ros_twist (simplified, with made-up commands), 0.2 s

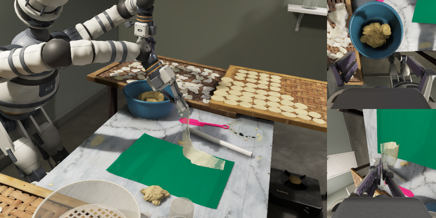R 656 6 903, 69 -2 -72, -72 2 -69, 2. L 402 227 974, 0 0 -100, 0 -100 0, 120. Camera 915 -886 1369, -30 83 -46, 92 37 7

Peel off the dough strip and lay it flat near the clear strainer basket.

right_twist: {linear: {x: 0.123, y: -0.010, z: 0.147}, angular: {x: -0.03, y: -0.68, z: 0.16}}
right_gripper: {position: 0.000}
left_twist: {linear: {x: 0.000, y: 0.000, z: 0.000}, angular: {x: 0.00, y: 0.00, z: 0.00}}
left_gripper: {position: 0.120}
